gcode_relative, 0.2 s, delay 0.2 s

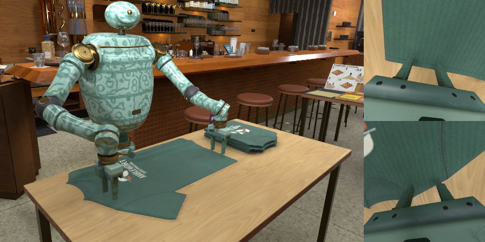R 468 -422 37, 0 -1 -100, 99 -12 0, 55. L 537 182 35, 0 0 -100, -99 12 0, 55. Base. Camera 1234 -978 597, -60 74 -30, 77 63 3

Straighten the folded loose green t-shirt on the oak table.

T1 G91 G1 X-0.4 Y-0.1 Z-4.9
T2 G91 G1 X0.3 Y0.2 Z-3.8
